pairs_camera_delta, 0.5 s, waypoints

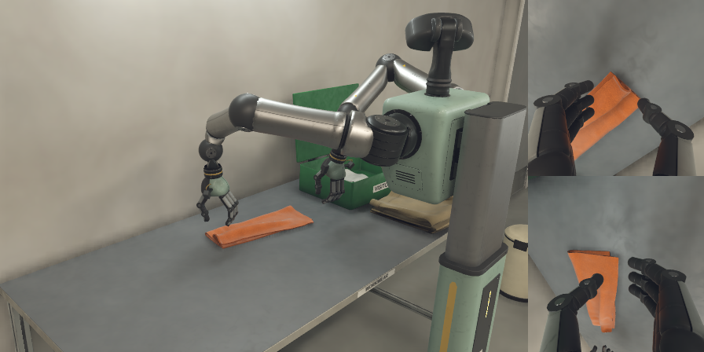R 217 67 1880, -25 84 48, 61 52 -60, 36, tips 0 -28 145, 23 26 147, 0 26 146, -23 26 147. L -151 137 1720, 7 94 34, -96 -3 29, 64, tips 0 42 145, 23 -40 147, 0 -40 147, -23 -40 147. Base. Camera 814, 2 -94 -34

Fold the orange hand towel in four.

R: position x=+0 y=+0 z=+0 grip=+1 thumb thumb_x=+0 thumb_y=+1 thumb_z=+0 index index_x=+0 index_y=+0 index_z=+0 middle middle_x=+0 middle_y=+0 middle_z=+0 ring ring_x=+0 ring_y=+0 ring_z=+0 | L: position x=+7 y=+13 z=+22 rotation rx=-0.2 ry=+20.5 rz=+9.4 grip=+9 thumb thumb_x=+0 thumb_y=+5 thumb_z=+0 index index_x=+0 index_y=-5 index_z=+0 middle middle_x=+0 middle_y=-5 middle_z=+0 ring ring_x=+0 ring_y=-5 ring_z=+0 | base forward=+0 left=+0 turn_left=+0.0
